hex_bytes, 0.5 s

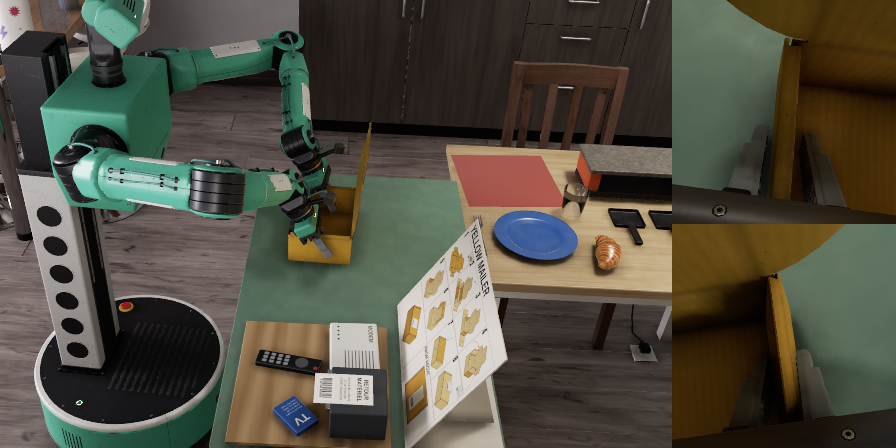R 29 1170 1525, 53 85 -2, -6 1 -100, 20. L 42 1181 1746, 49 87 -8, -15 0 -99, 26. Base. Camera 1208, 2 58 81, 100 -4 0

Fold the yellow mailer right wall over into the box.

7F78268167F6801804FFF8008068087FF8137F6C2B800800800
